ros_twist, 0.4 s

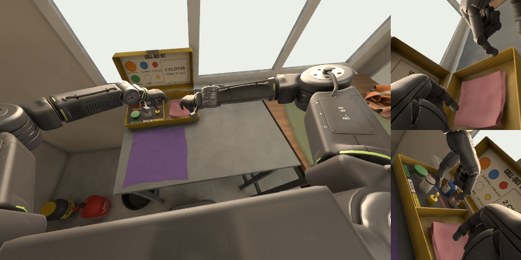R 554 -31 117, 12 10 -99, 77 62 16, 25, tips 12 13 104, 13 66 105, 6 37 62, -8 34 56, -18 33 50. L 618 88 116, 17 -8 -98, -62 77 -17, 25, tips 13 -13 105, 13 -66 106, 5 -37 62, -8 -34 55, -18 -33 50. Base. Head -9 56. Camera 125 -10 598, 55 -8 -83, -15 -99 0

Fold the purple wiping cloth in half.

right_twist: {linear: {x: -0.159, y: 0.025, z: -0.005}, angular: {x: -0.16, y: 0.10, z: 0.45}}
right_gripper: {position: 0.026}
right_thumb: {thumb_x: 0.000, thumb_y: 0.000, thumb_z: 0.000}
right_index: {index_x: 0.000, index_y: 0.000, index_z: 0.000}
right_middle: {middle_x: 0.000, middle_y: 0.000, middle_z: 0.000}
right_ring: {ring_x: 0.000, ring_y: 0.000, ring_z: 0.000}
right_little: {little_x: 0.000, little_y: 0.000, little_z: 0.000}
left_twist: {linear: {x: -0.091, y: 0.036, z: -0.002}, angular: {x: 0.22, y: 0.02, z: -0.64}}
left_gripper: {position: 0.026}
left_thumb: {thumb_x: 0.000, thumb_y: 0.000, thumb_z: 0.000}
left_index: {index_x: 0.000, index_y: 0.000, index_z: 0.000}
left_middle: {middle_x: 0.000, middle_y: 0.000, middle_z: 0.000}
left_ring: {ring_x: 0.000, ring_y: 0.000, ring_z: 0.000}
left_little: {little_x: 0.000, little_y: 0.000, little_z: 0.000}
cmd_vel: {linear: {x: 0.000, y: 0.000}, angular: {z: 0.000}}
head: {pan: 0.00, tilt: 0.00}
